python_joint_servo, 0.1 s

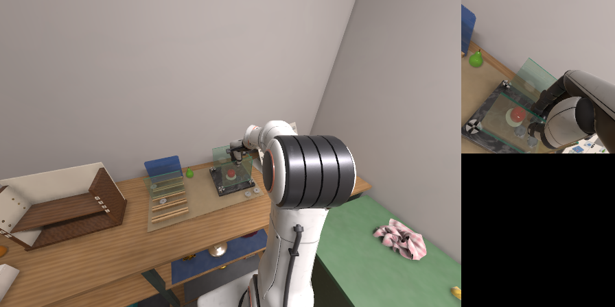R joints 20 8 111 21 28 -50, 650 -148 229, 7 -3 -100, 100 -1 7, 0, tips 21 55 176, 34 76 178, 9 76 178, -14 61 79, -31 59 72. Torso joints 588. Base. Camera 24 125 791, 76 -28 -59, -35 -94 0
arm.servo_j([0.352, 0.138, 1.931, 0.375, 0.496, -0.866])
arm.gripper.move(0.000)
arm.move_thumb(0.021, 0.055, 0.176)
arm.move_index(0.034, 0.076, 0.178)
arm.move_middle(0.009, 0.076, 0.178)
arm.move_ring(-0.014, 0.061, 0.079)
arm.move_little(-0.031, 0.059, 0.072)
torso.move(0.588)
base.move(0.000, 0.000, 0.000)

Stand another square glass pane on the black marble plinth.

arm.servo_j([0.344, 0.134, 1.931, 0.342, 0.496, -0.834])
arm.move_thumb(0.023, 0.076, 0.169)
arm.move_index(0.031, 0.066, 0.174)
arm.move_middle(0.008, 0.067, 0.173)
arm.move_ring(-0.015, 0.061, 0.079)
arm.move_little(-0.030, 0.059, 0.073)
